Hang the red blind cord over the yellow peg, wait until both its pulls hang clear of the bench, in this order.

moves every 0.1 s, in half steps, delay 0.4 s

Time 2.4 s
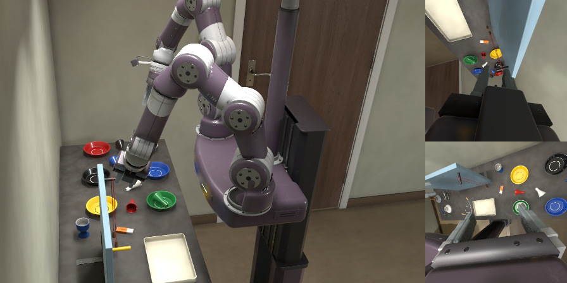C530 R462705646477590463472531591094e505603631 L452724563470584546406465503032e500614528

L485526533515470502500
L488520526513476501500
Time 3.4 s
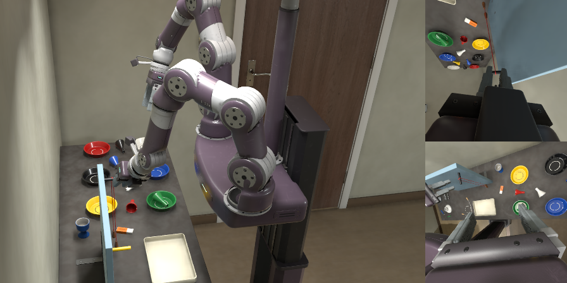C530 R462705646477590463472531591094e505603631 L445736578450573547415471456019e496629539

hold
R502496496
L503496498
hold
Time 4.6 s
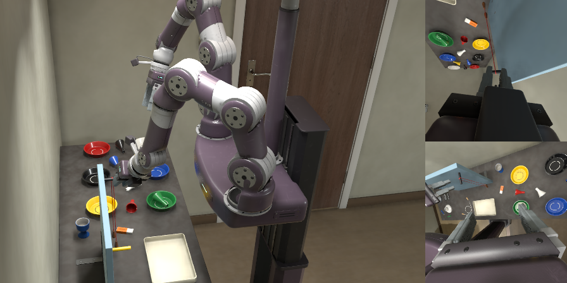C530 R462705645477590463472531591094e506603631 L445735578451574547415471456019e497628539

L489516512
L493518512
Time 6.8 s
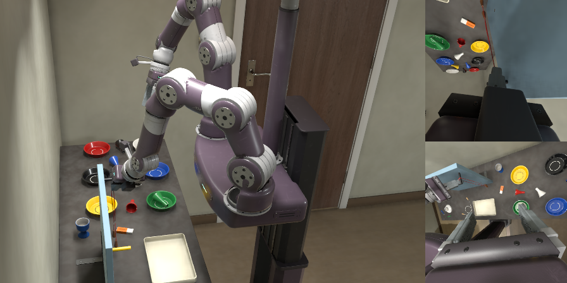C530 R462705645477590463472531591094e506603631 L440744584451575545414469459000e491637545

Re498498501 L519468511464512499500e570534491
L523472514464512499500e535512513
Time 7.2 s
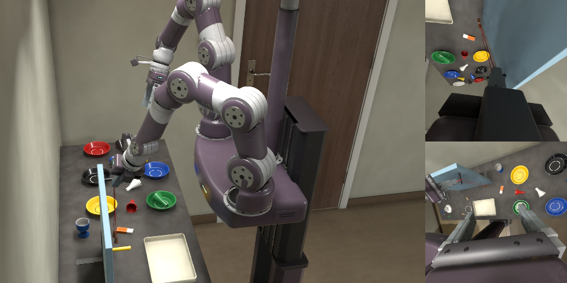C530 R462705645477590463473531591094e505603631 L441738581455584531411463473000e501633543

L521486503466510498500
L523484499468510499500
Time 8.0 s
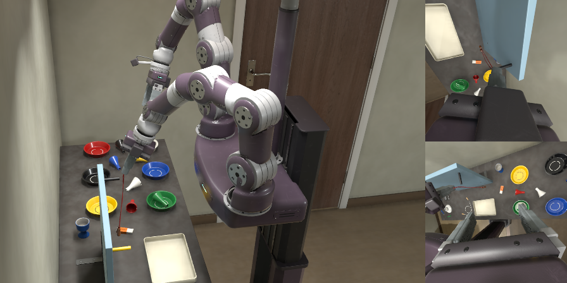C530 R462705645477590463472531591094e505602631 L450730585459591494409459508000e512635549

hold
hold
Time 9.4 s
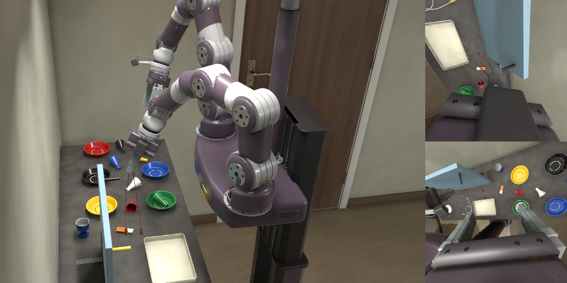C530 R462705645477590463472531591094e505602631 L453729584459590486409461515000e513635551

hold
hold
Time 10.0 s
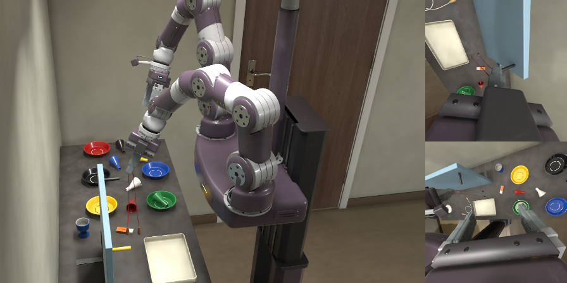C530 R462705645477590463472531591094e505602631 L453729584459590486409461515000e513635551

hold
hold
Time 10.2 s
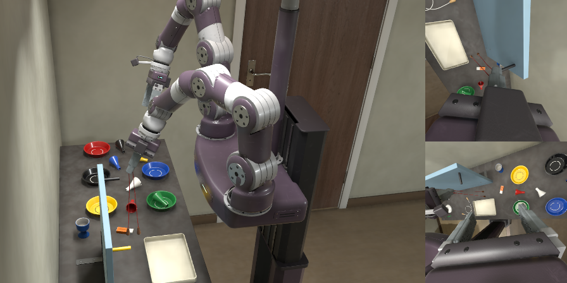C530 R462705645477590463472531591094e505602631 L453729584459590486409461515000e513635551

hold
hold
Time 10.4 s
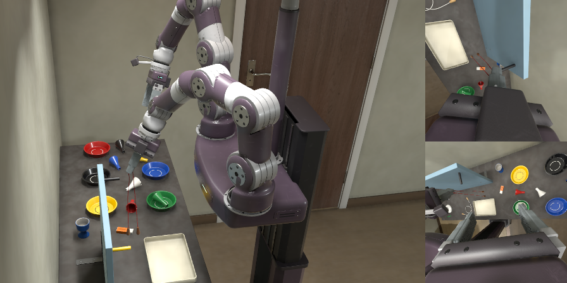C530 R462705645477590463472531591094e505602631 L453729584459590486409461515000e513635551

hold
hold
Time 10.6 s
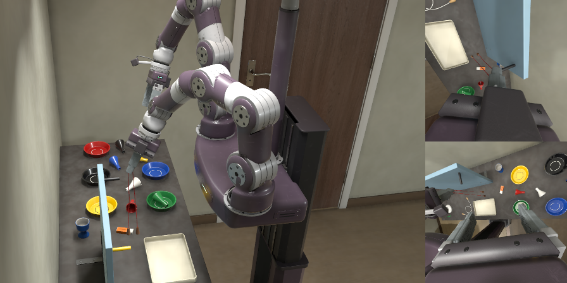C530 R462705645477590463472531591094e505602631 L453729584459590486409461515000e513635551

hold
hold
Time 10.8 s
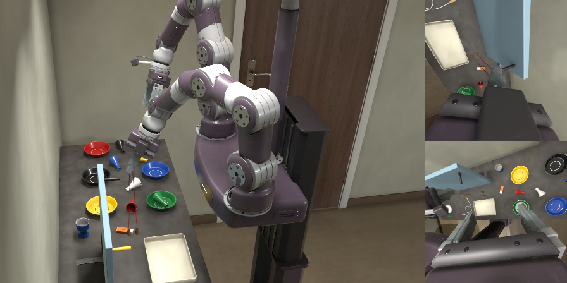C530 R462705645477590463472531591094e505602631 L453729584459590486409461515000e513635551

hold
hold
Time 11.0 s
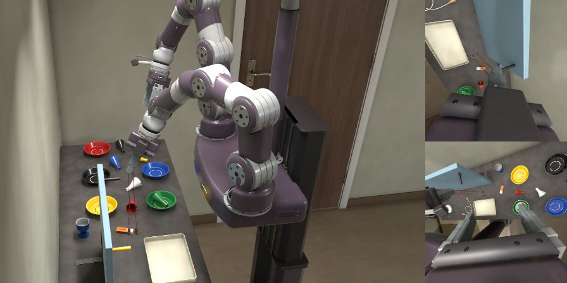C530 R462705645477590463472531591094e505602631 L453729584459590486409461515000e513635551

hold
hold
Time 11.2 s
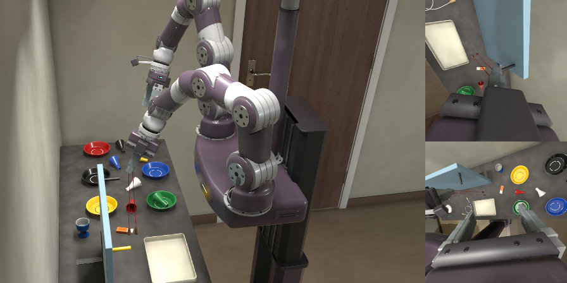C530 R462705645477590463472531591094e505602631 L453729584459590486409461515000e513635551

L504498491
L506500480498500501500
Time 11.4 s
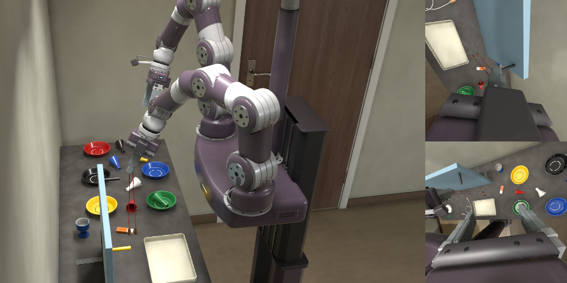C530 R462705645477590463472531591094e505602631 L453729584459590486409461515000e513635551

L509502466
L513502456497502499500
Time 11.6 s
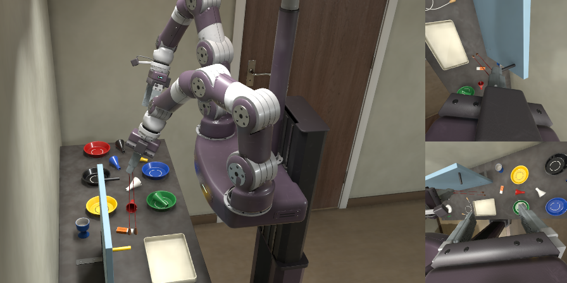C530 R462705645477590463472531591094e505602631 L453729584459590486409461515000e513635551

L513500446496502500500
Re500500500 L516502435e508478476
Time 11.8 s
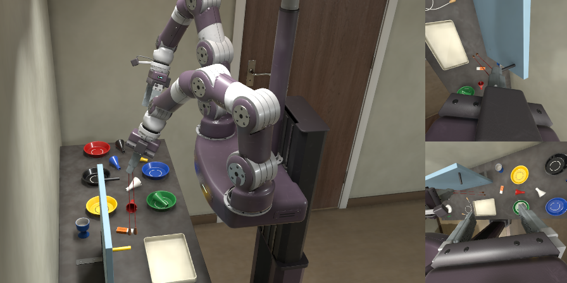C530 R462705645477590463472531591094e505602631 L453729584459590486409461515000e513635551

Re499500498 L518502424494500499500e507470474
Re502500499 L521502413493502500500e506468472
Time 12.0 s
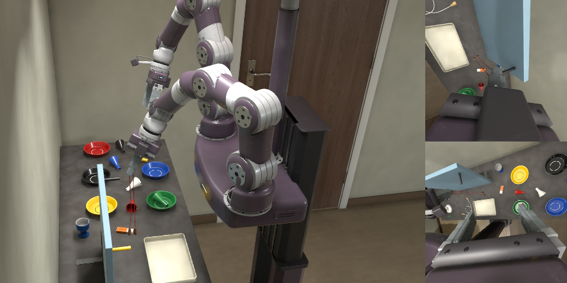C530 R462705645477590463472531591094e505602631 L454729581459590485409461516000e514634549

Re502500499 L523504402493502500500e507468467
Re502500499 L525504394493502500500e506468465
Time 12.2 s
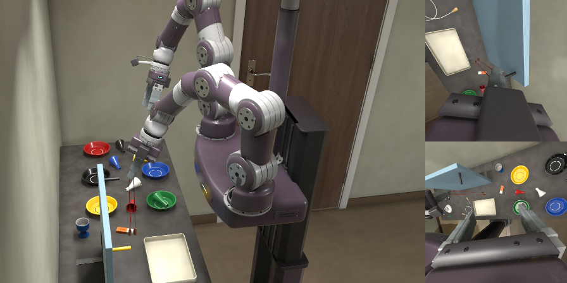C530 R462705645477590463472531591094e505602631 L455729576459590484409461517000e515633546

L526504391491502501500e508474464
Re498498504 L526504388490502499500e505476463
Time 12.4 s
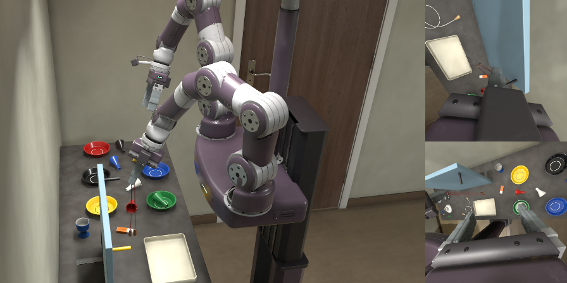C530 R462705645477590463472531591094e505602631 L457730568459589483409461518000e516630543

Re498500501 L526504388490502499500e505480463
L526506391e509488461
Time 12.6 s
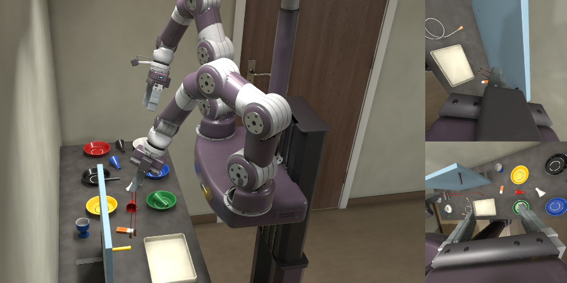C530 R462705645477590463472531591094e505602631 L458730561458589482410461519000e517626540

Re500502500 L525506398493500500500e506490465
Re500502500 L524504407491500501500e498490471
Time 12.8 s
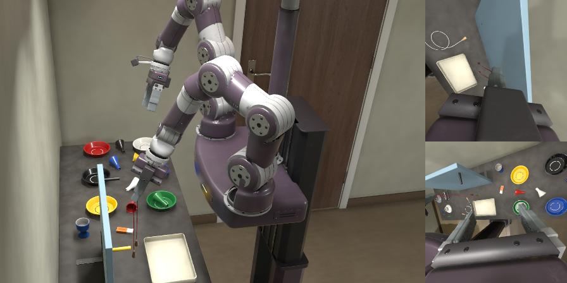C530 R462705645477590463472531591094e505602631 L462731547458588480410462522000e518623536

Re502502499 L519502419491502501500e494492475
L517502430e494496475
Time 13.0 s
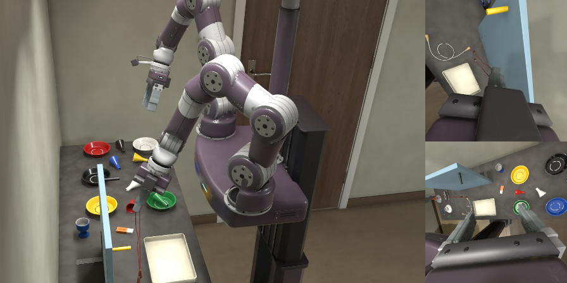C530 R462705645477590463472531591094e505602631 L464731536458588478410463524000e519621531

Re500500500 L513502442496500500500e494496480
L509502451496500500500e494500483
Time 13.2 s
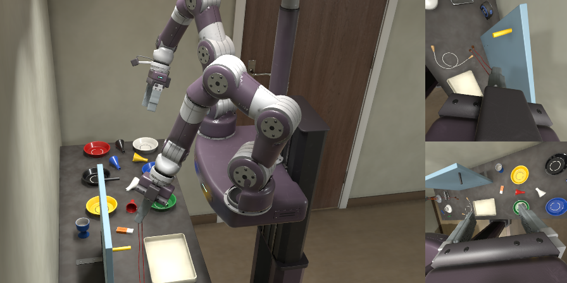C530 R462705645477590463472531591094e505602631 L467732525458588476410464525000e520620527

L507502462496500500500e497500488
Re500502500 L506500472e495500492
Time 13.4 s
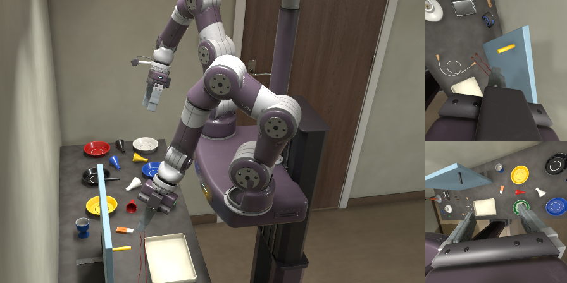C530 R462705645477590463472531591094e505602631 L469733517458587474410464526000e520619524

L505500485
hold
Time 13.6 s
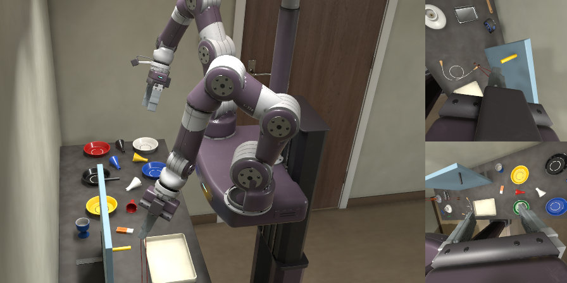C530 R462705645477590463472531591094e505602631 L470733511458587473411465527000e520618522

hold
hold
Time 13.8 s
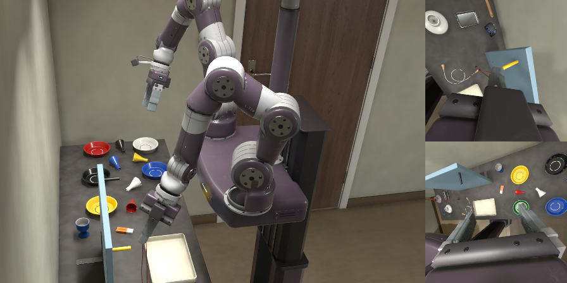C530 R462705645477590463472531591094e505602631 L471733507458586473411465528000e519619520

hold
hold
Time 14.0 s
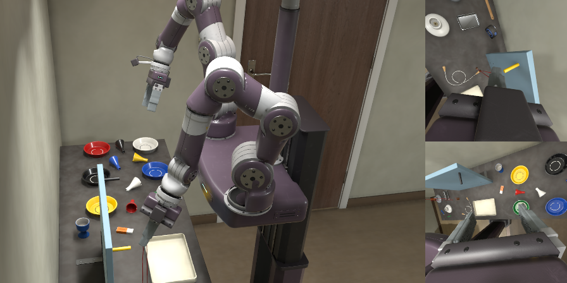C530 R462705645477590463472531591094e505602631 L472733505458586472411465528000e519618520

L499500498
hold
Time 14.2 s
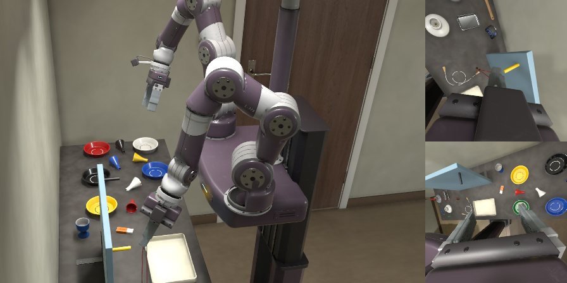C530 R462705645477590463472530591094e505602631 L472733505458586472411465528000e519618520

hold
L501498497
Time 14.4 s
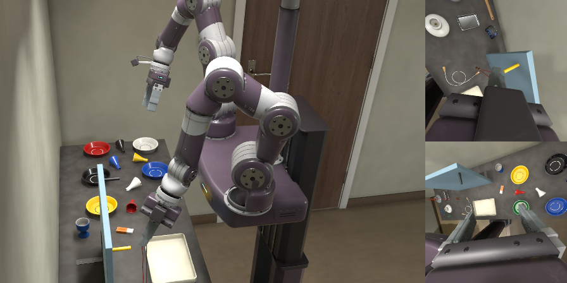C530 R462705645477590463472531591094e505602631 L472733505458586472411465528000e519618520

hold
hold
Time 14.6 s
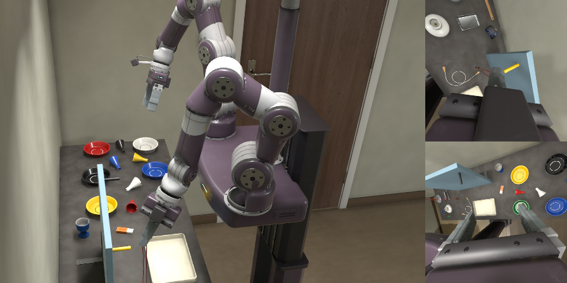C530 R462705645477590463472531591094e505602631 L471733505458586472411465528000e519618520

hold
hold
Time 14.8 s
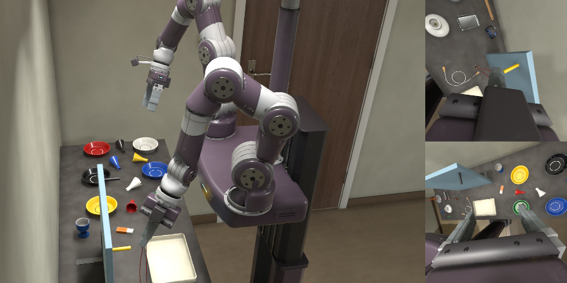C530 R462705645477590463472531591094e505602631 L471734505458586472411465528000e519619520

hold
hold
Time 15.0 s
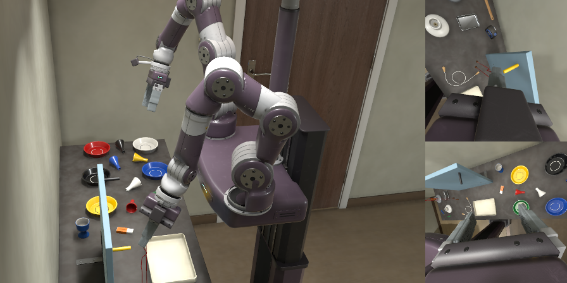C530 R462705645477590463472531591094e505602631 L471733505458586472411465528000e519618520

hold
hold
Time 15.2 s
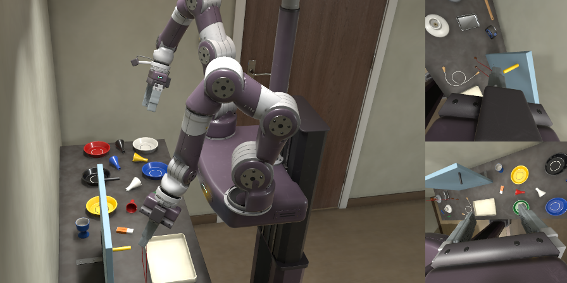C530 R462705645477590463472531591094e505602631 L471733505458586472411465528000e519618520

hold
hold
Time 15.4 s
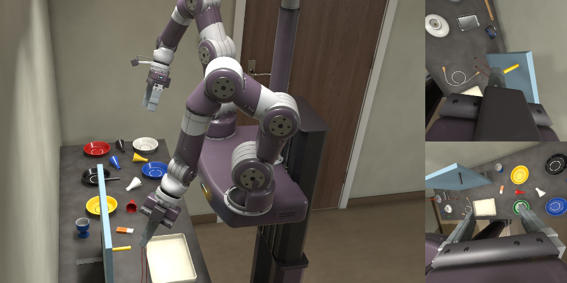C530 R462705645477590463472531591094e505602631 L471733505458586472411465528000e519618520

hold
hold
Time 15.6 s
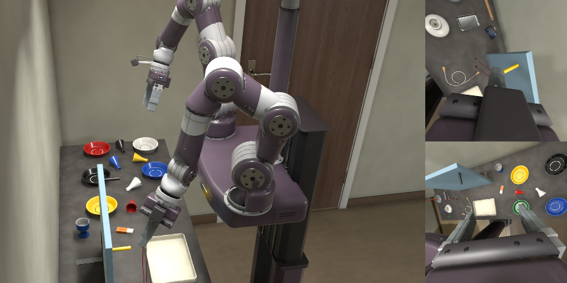C530 R462705645477590463472531591094e505602631 L471733505458586472411465528000e519618520

hold
hold
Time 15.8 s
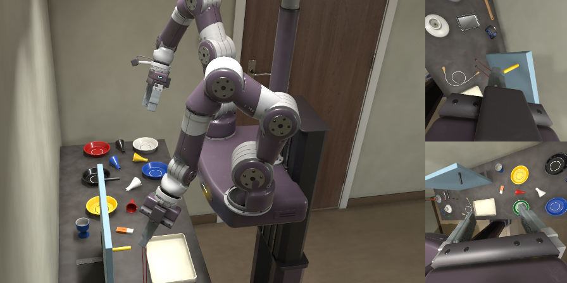C530 R462705645477590463472531591094e505602631 L471733505458586472411465528000e519618520

hold
hold
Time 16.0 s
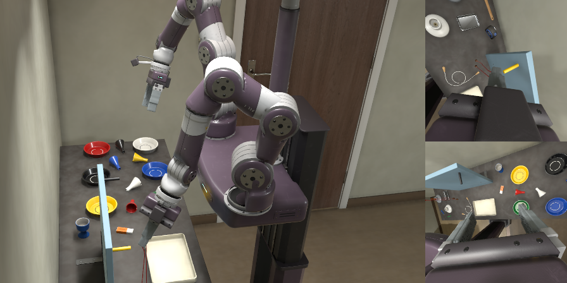C530 R462705645477590463472531591094e505602631 L471733505458586472411465528000e519618520

hold
hold
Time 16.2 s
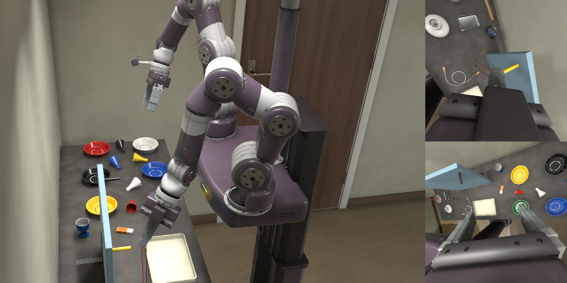C530 R462705645477590463472531591094e505602631 L471733505458586472411465528000e519618520

hold
hold
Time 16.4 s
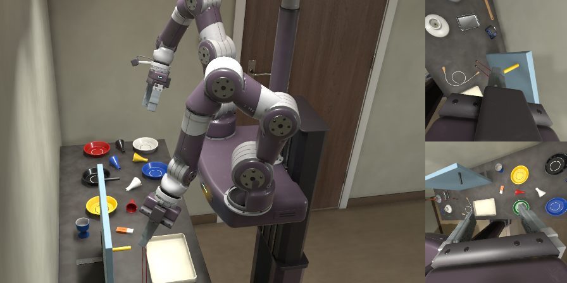C530 R462705645477590463472531591094e505602631 L471733505458586472411465528000e519618520

hold
hold
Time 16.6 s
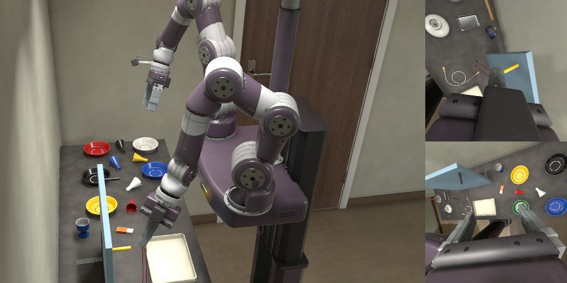C530 R462705645477590463472531591094e505602631 L471733505458586472411465528000e519618520

hold
hold
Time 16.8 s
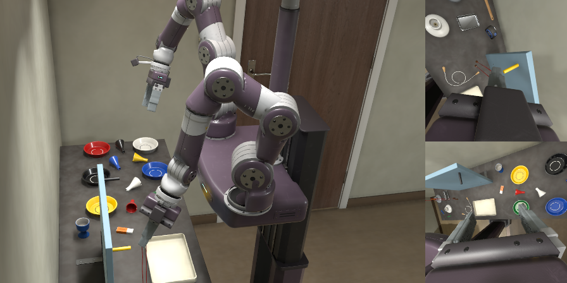C530 R462705645477590463472531591094e505602631 L471733505458586472411465528000e519618520

hold
hold
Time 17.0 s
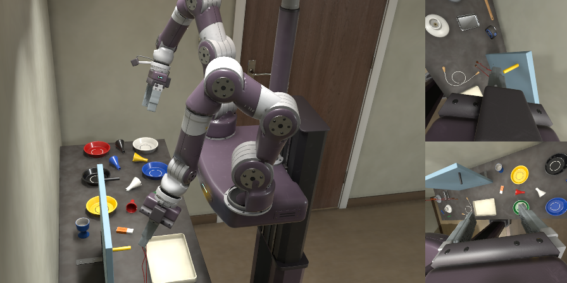C530 R462705645477590463472531591094e505602631 L471733505458586472411465528000e519618520

hold
hold
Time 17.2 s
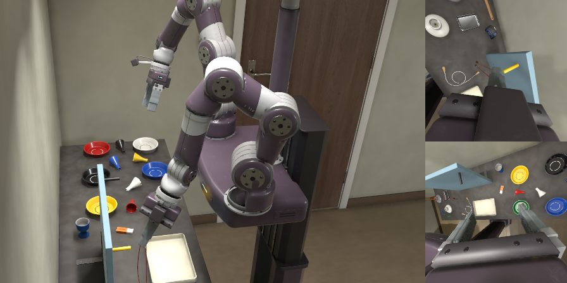C530 R462705645477590463472531591094e505602631 L471733505458586472411465528000e519618520

hold
hold
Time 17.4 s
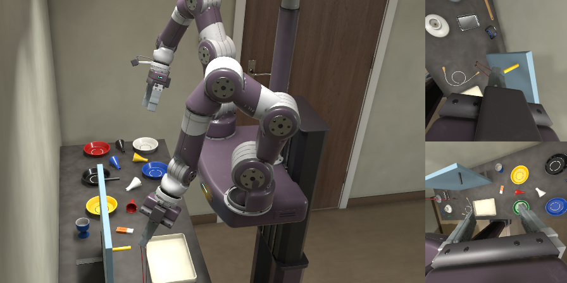C530 R462705645477590463472531591094e505602631 L471733505458586472411465528000e519618520

hold
hold
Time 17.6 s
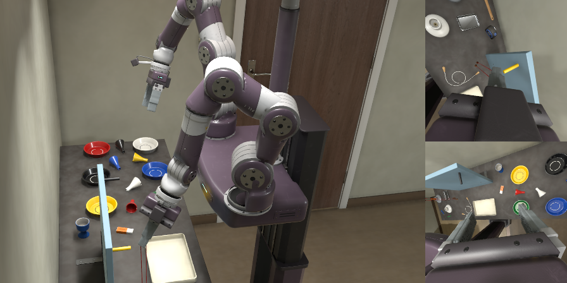C530 R462705645477590463472531591094e505602631 L471733505458586472411465528000e519618520

hold
hold
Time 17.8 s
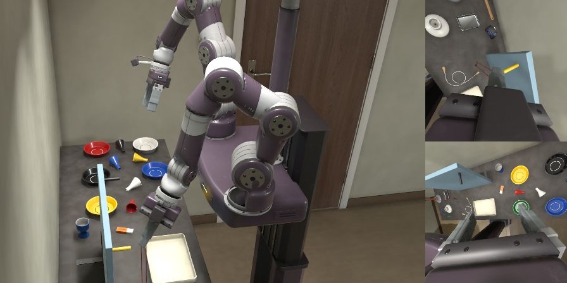C530 R462705645477590463472531591094e505602631 L471733505458586472411465528000e519618520

hold
hold
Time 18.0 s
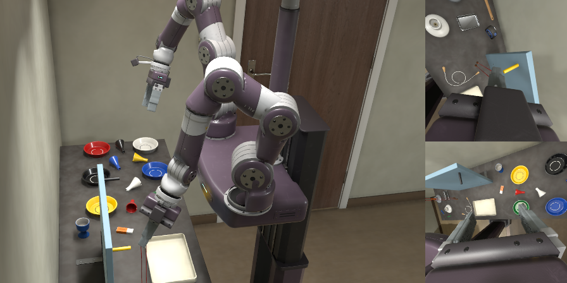C530 R462705645477590463472531591094e505602631 L471733505458586472411465528000e519618520

hold
hold
